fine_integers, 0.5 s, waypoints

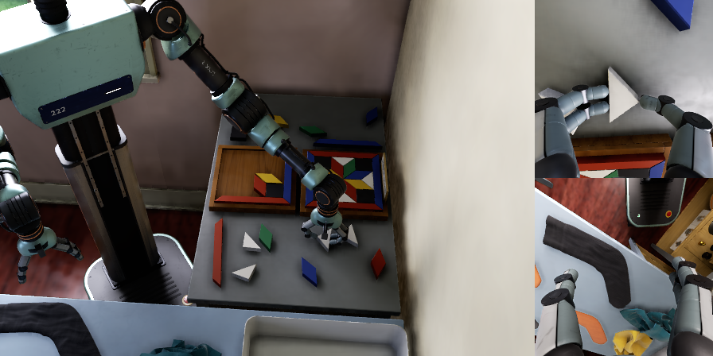R 263 -244 170, 0 0 -100, 0 100 0, 126, tips 0 -75 146, 12 74 147, -12 74 147. L 489 479 10, 0 0 -100, -68 -73 0, 38, tips 0 29 129, 12 -27 131, -12 -27 130. Base. Camera 1224 -160 1402, -56 34 -75, 53 85 -1
26259,-24386,16960,2,-31393,2,12610,0,-7489,14558,1151,7363,14674,-1152,7363,14674,48864,47897,995,29179,-11538,-49,3822,0,2863,12946,1152,-2669,13066,-1152,-2670,13043,0,0,0

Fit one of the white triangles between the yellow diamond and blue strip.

26240,-24372,16964,1,-31406,3,12610,0,-7487,14559,1151,7361,14675,-1152,7361,14675,48788,47899,904,29188,-11528,-53,1962,0,2163,12744,1151,-1989,12870,-1152,-1996,12848,3,-2,-2
